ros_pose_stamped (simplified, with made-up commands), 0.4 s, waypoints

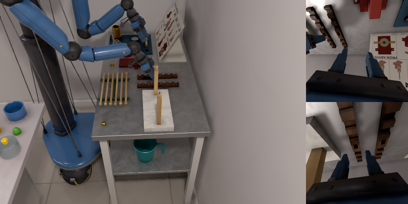R 557 193 79, 45 27 -85, -51 86 0, 44. L 406 351 216, 44 11 -89, -24 97 0, 48. Base. Camera 1102 -927 989, -33 67 -67, 89 45 1
right_pose: {position: {x: 0.5566, y: 0.1933, z: 0.0786}, orientation: {x: -0.255, y: 0.927, z: 0.073, w: 0.265}}
right_gripper: {position: 0.0438}
left_pose: {position: {x: 0.4063, y: 0.3505, z: 0.2156}, orientation: {x: -0.118, y: 0.965, z: 0.028, w: 0.234}}
left_gripper: {position: 0.0482}
base: {forward: 0.0000, left: 0.0000, turn_left: 0.000}

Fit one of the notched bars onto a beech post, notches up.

right_pose: {position: {x: 0.5760, y: 0.2027, z: 0.0214}, orientation: {x: -0.255, y: 0.927, z: 0.073, w: 0.265}}
left_pose: {position: {x: 0.4065, y: 0.3506, z: 0.2155}, orientation: {x: -0.118, y: 0.965, z: 0.028, w: 0.234}}
base: {forward: 0.0001, left: 0.0001, turn_left: 0.000}
